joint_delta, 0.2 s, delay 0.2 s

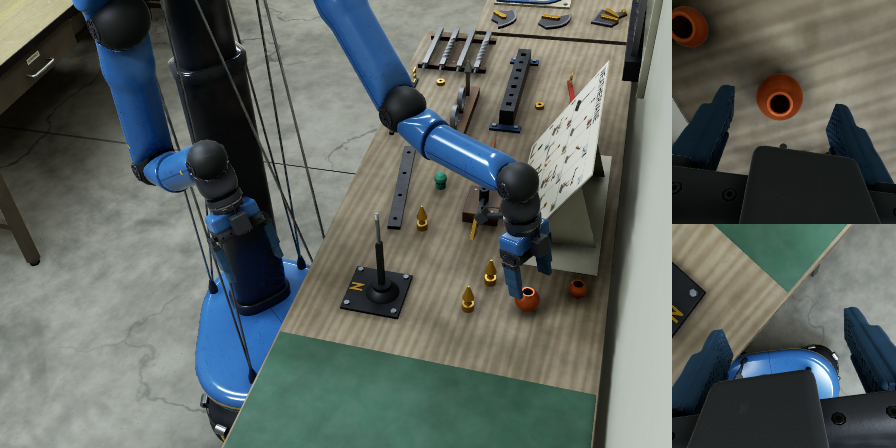R joints -7 -13 139 0 -101 7, 405 -173 164, 42 6 -91, 3 -100 -5, 94. L joints 5 38 58 -1 -84 5, 696 275 84, 21 4 -98, 18 -98 0, 78. Torso joints 667. Base. Camera 1465 -524 1214, -67 34 -66, 52 85 -9

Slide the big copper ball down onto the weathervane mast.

L502496463500542499492 B500500500
